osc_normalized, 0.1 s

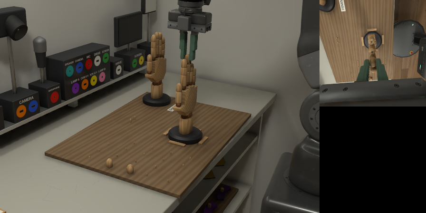R 462 -152 272, 0 0 -100, -100 6 0, 16. Base. Camera 55 940 585, 38 -85 -38, -91 -42 3

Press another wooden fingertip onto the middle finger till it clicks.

[-0.001, 0.002, -0.020, 0.000, 0.000, 0.000, 1.00, 0.000, 0.000, 0.000]
